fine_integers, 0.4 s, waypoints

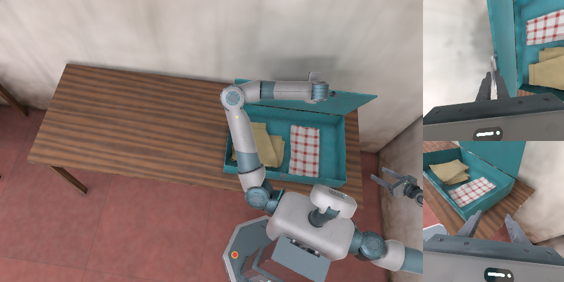R 536 -278 1017, 43 66 -61, 84 -54 0, 69. L 626 255 1349, 62 22 -75, -71 -24 -66, 13. Base. Camera -368 256 2601, 38 19 -91, 46 -89 1
53592,-27810,101741,-21923,-11970,-10703,6903,62607,25540,134883,-20371,14552,-5394,1295,0,0,0

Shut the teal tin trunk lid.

53608,-27818,101731,-21931,-11976,-10707,6903,58749,24247,133426,-20279,14481,-5508,1272,6,-2,0
